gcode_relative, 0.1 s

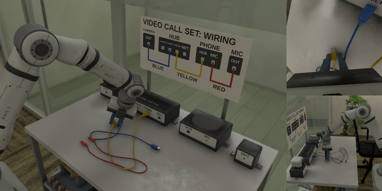R 564 -23 22, -8 42 -90, 61 -70 -38, 22. Base. Camera -12 -707 668, 64 58 -50, 68 -73 1

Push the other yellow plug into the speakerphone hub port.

G91 G1 X0.0 Y0.0 Z0.0 A0.0 B0.0 C0.0 S20.9
